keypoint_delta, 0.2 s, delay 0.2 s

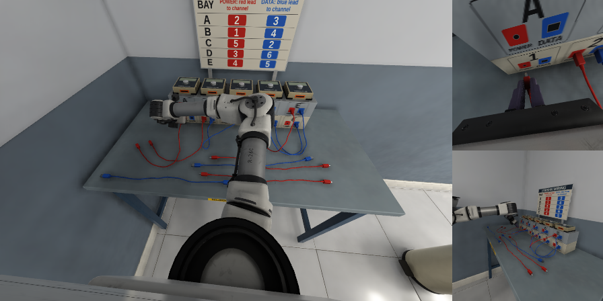R -233 499 615, 5 76 65, 100 0 -8, 12. Base. Head 5 50. Camera 544, 0 77 64, 100 0 0

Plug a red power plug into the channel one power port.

R500503501512500500488500502 B500500500
